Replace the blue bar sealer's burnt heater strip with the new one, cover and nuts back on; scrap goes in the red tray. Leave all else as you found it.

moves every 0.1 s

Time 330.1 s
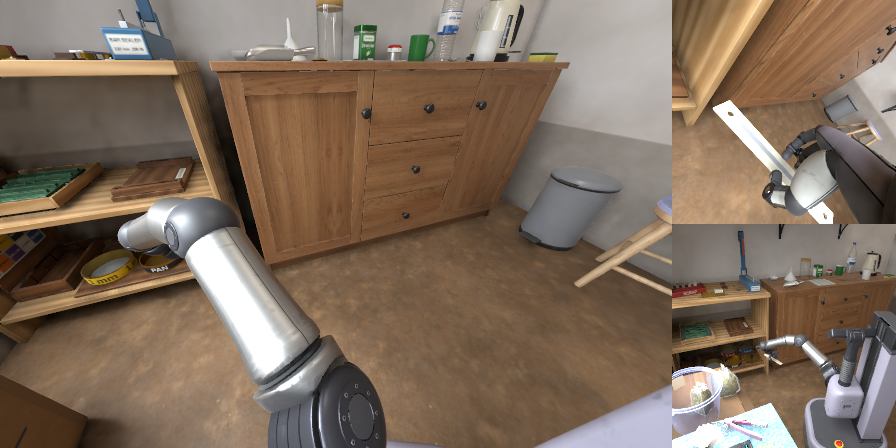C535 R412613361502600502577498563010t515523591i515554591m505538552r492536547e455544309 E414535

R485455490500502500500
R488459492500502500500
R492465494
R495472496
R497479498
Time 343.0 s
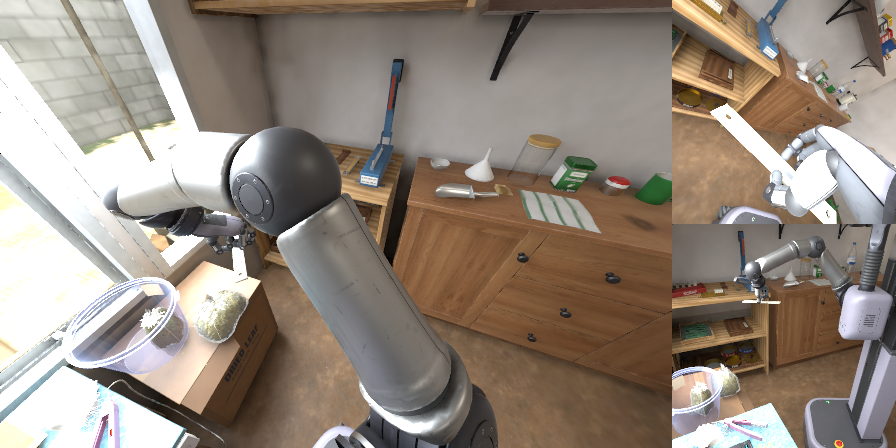C541 R457586335502600501594498533009t515524591i515554592m505538552r492536547e496521290 E460542

E634517
E609514
E576510
hold
hold
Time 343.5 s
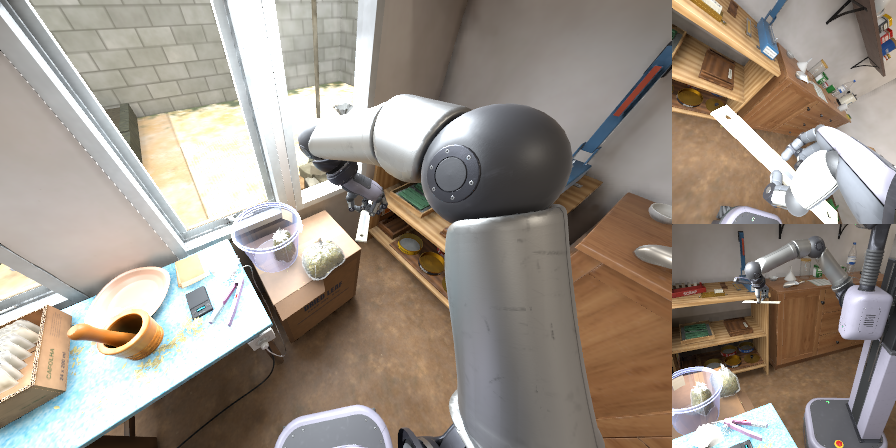C545 R520585343502600499598498479009t514524591i515554592m505538552r492536547e530520284 E492546

hold
hold
hold
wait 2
B501500499
B505498495
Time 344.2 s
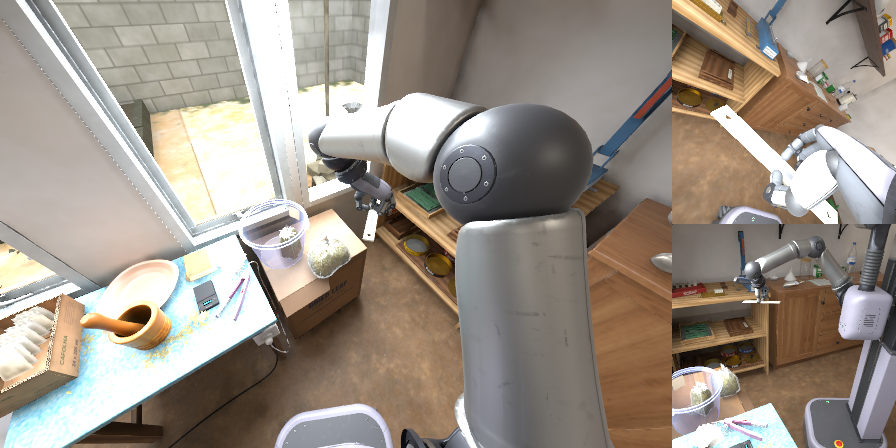C546 R523585342502600499597498477009t514524591i515554592m505538552r492536547e531520283 E493546

B513496489
B521493482
B529490476
B535487469
B541485463
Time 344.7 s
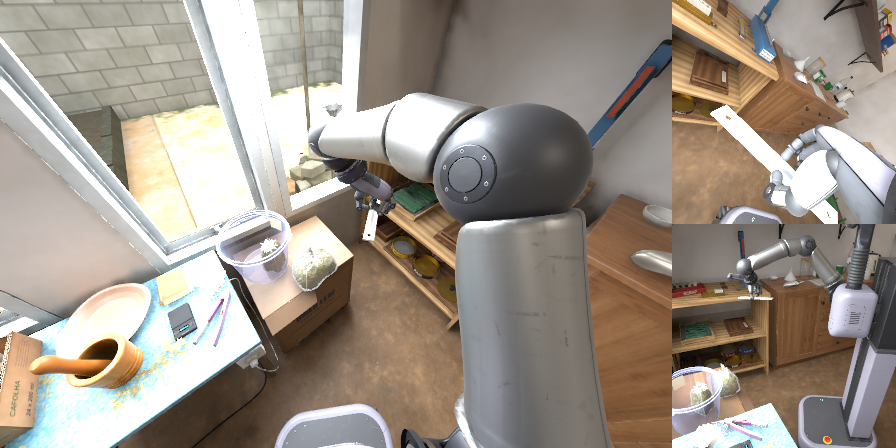C546 R523585342502600499597498477009t514524591i515554592m505538552r492536547e530520282 E493546

B547482458
B553480454
B557478450
B561477447
B564476444
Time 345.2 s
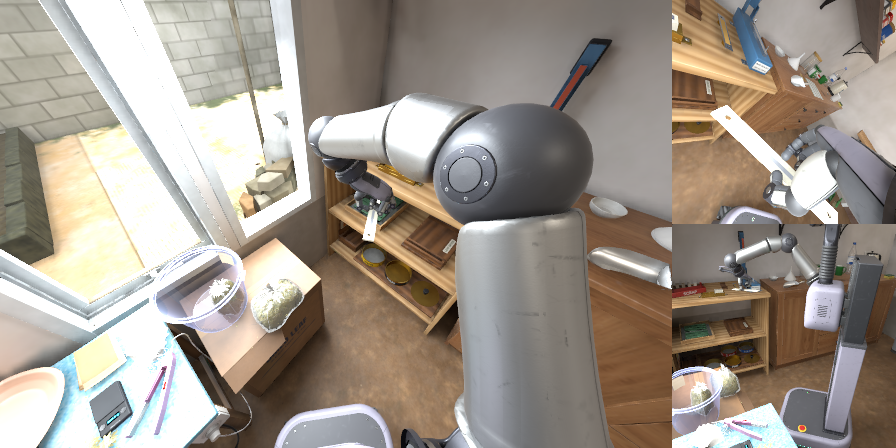C546 R523585342502600499597498477009t514524591i515554592m505538552r492536547e529520280 E493546

Ri501493497 B566475441
B567473440
B567473440
B567474440
B566474441
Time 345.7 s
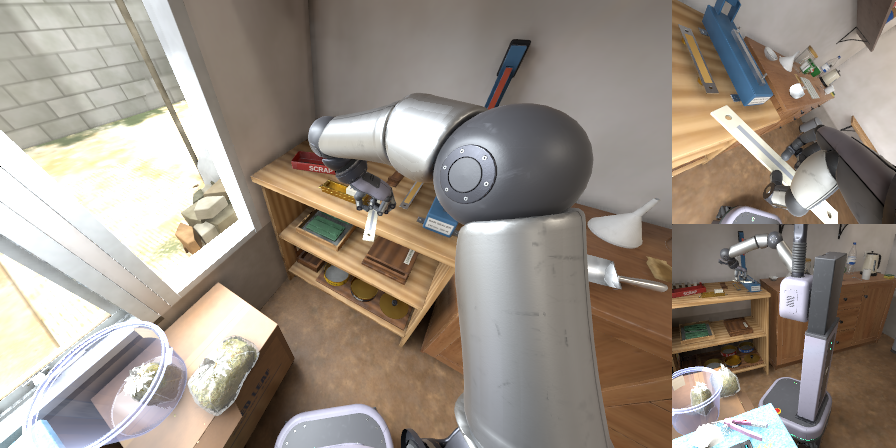C546 R523585342502600499597498477009t514524591i515554592m505538552r492536547e529520280 E493546

B564475443
B561476446
B557478449
B553480453
B548483458
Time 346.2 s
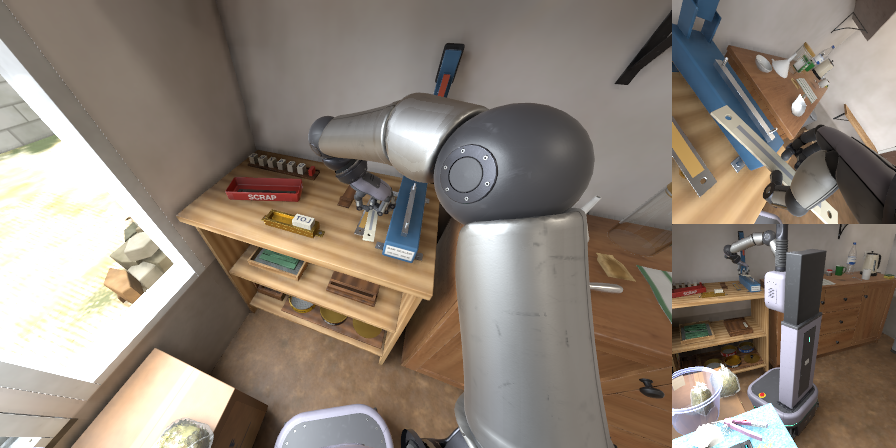C546 R523585342502600499597498477009t514524591i515554592m505538552r492536547e530519281 E493546

B542485463
B536487469
B529489475
B522492481
B514495487
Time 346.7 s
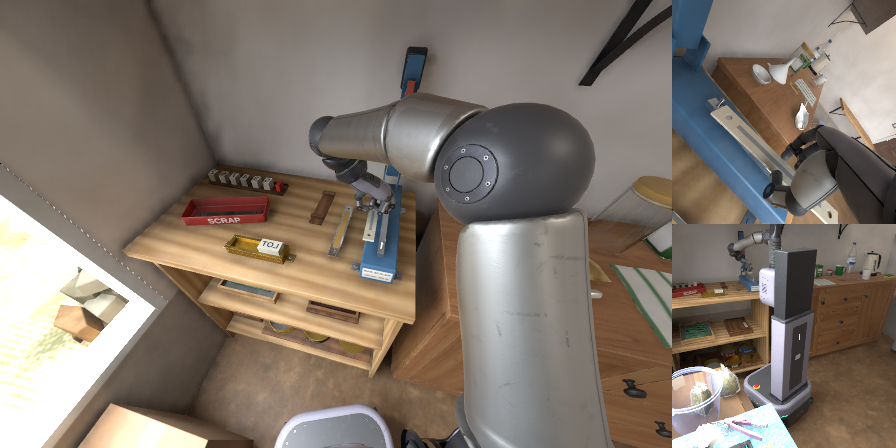C546 R523585342502600499597498477009t514524591i515554592m505538552r492536547e531519282 E493546

hold
hold
hold
hold
hold
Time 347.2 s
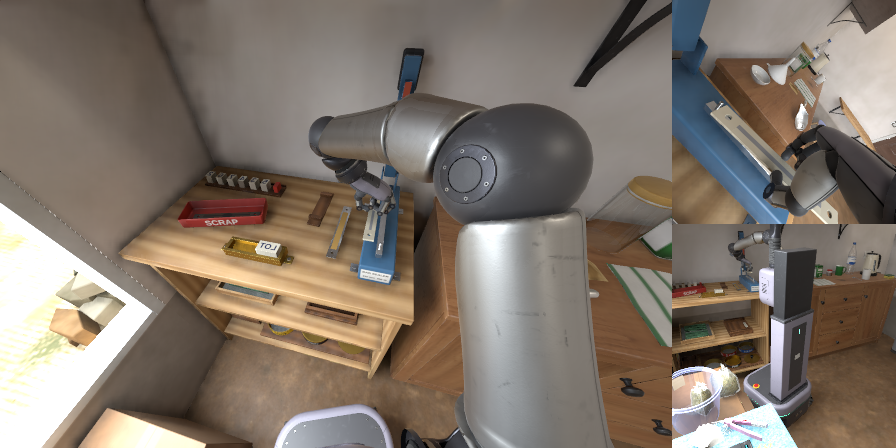C546 R523585342502600499597498477009t514524591i515554592m505538552r492536547e531520283 E493546

R500500500
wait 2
R501499500501500500500
R504500501503500499500
R509501503505500499500
R513503504507500498500
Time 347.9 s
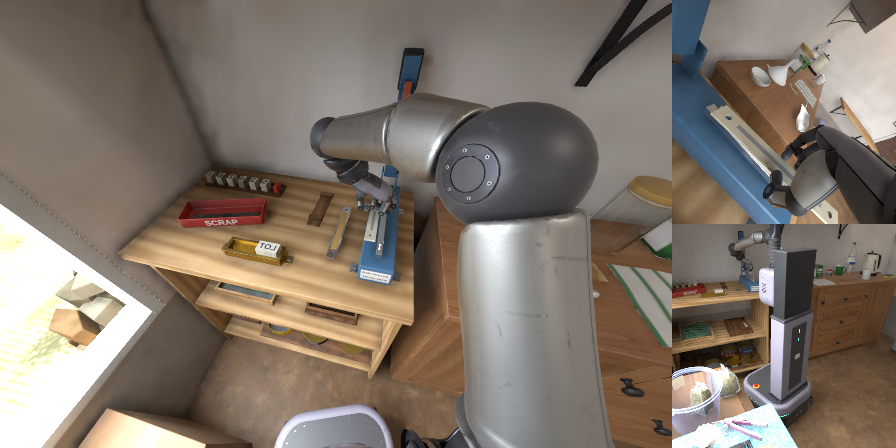C546 R524585343503600502597498477009t514524591i515554592m505538552r492536547e532519283 E493546

R516504506508500498500
R517504506508500498500
R516504506507500498500
R515505505505500499500
R511505504
